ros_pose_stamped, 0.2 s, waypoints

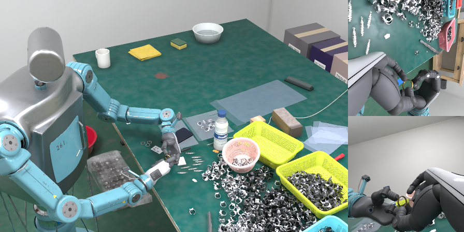R 458 219 121, 0 98 -18, 82 10 56, 21, tips 17 22 107, 17 72 108, 6 43 74. L 454 212 122, -1 -99 15, -56 13 82, 8, tips 17 -30 107, 18 -62 108, 6 -44 65. Camera 980 -1091 1311, -29 77 -57, 94 34 -1
right_pose: {position: {x: 0.4584, y: 0.2188, z: 0.1214}, orientation: {x: -0.355, y: -0.680, z: -0.568, w: 0.297}}
right_gripper: {position: 0.0208}
right_thumb: {thumb_x: 0.0171, thumb_y: 0.0219, thumb_z: 0.1067}
right_index: {index_x: 0.0166, index_y: 0.0722, index_z: 0.1076}
right_middle: {middle_x: 0.0063, middle_y: 0.0432, middle_z: 0.0737}
left_pose: {position: {x: 0.4541, y: 0.2125, z: 0.1220}, orientation: {x: 0.622, y: -0.195, z: 0.221, w: 0.726}}
left_gripper: {position: 0.0081}
left_thumb: {thumb_x: 0.0172, thumb_y: -0.0296, thumb_z: 0.1065}
left_index: {index_x: 0.0185, index_y: -0.0616, index_z: 0.1079}
left_middle: {middle_x: 0.0063, middle_y: -0.0438, middle_z: 0.0653}

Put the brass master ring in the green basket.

right_pose: {position: {x: 0.4585, y: 0.2002, z: 0.1259}, orientation: {x: -0.360, y: -0.688, z: -0.558, w: 0.293}}
right_thumb: {thumb_x: 0.0170, thumb_y: 0.0216, thumb_z: 0.1074}
right_index: {index_x: 0.0163, index_y: 0.0722, index_z: 0.1075}
right_middle: {middle_x: 0.0063, middle_y: 0.0433, middle_z: 0.0742}
left_pose: {position: {x: 0.4542, y: 0.2217, z: 0.1209}, orientation: {x: 0.626, y: -0.192, z: 0.223, w: 0.722}}
left_gripper: {position: 0.0052}
left_thumb: {thumb_x: 0.0182, thumb_y: -0.0316, thumb_z: 0.1055}
left_index: {index_x: 0.0186, index_y: -0.0578, index_z: 0.1057}
left_middle: {middle_x: 0.0063, middle_y: -0.0448, middle_z: 0.0643}
